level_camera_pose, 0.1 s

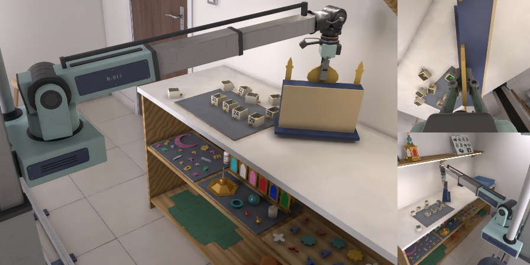R 488 558 1448, -1 100 0, -14 0 -99, 6. Base. Camera 801, 0 49 87, 100 -1 0
R622639612499600500486500401006 B500500500

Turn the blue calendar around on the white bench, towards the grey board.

R622638612499600499486499401000
